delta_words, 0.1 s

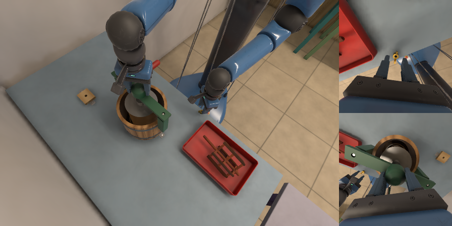R -80 469 300, 0 100 1, -99 0 13, 51. L 195 681 343, 0 100 0, -21 0 98, 33. Base. Camera 739, 4 91 42, 100 -5 0

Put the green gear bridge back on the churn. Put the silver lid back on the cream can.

R right 1 down 8 close 10 L right 0 B500500500
